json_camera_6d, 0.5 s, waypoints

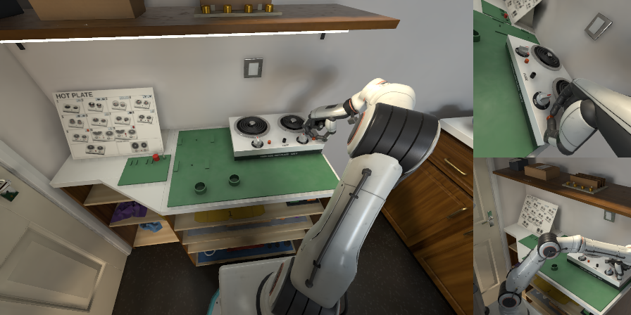R 362 -91 850, 1 68 73, -73 -49 47, 0, tips 24 51 155, 26 80 156, 10 64 89, -14 61 80, -32 59 72. Base. Head -7 46. Camera 631, 0 -70 -72
{"arm": {"position": [0.362, -0.091, 0.850], "rotation": [-0.682, 0.537, -0.497, -0.732, -0.493, 0.471], "gripper": 0.000, "thumb": [0.024, 0.051, 0.155], "index": [0.026, 0.080, 0.156], "middle": [0.010, 0.064, 0.089], "ring": [-0.014, 0.061, 0.080], "little": [-0.032, 0.059, 0.072]}, "base": [0.000, 0.000, 0.000], "head": [-0.120, 0.800]}

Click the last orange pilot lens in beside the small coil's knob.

{"arm": {"position": [0.363, -0.091, 0.849], "rotation": [-0.681, 0.536, -0.499, -0.732, -0.492, 0.471], "gripper": 0.000, "thumb": [0.027, 0.069, 0.145], "index": [0.029, 0.064, 0.148], "middle": [0.010, 0.064, 0.089], "ring": [-0.014, 0.061, 0.080], "little": [-0.031, 0.059, 0.072]}, "base": [0.000, 0.000, 0.000], "head": [-0.120, 0.800]}
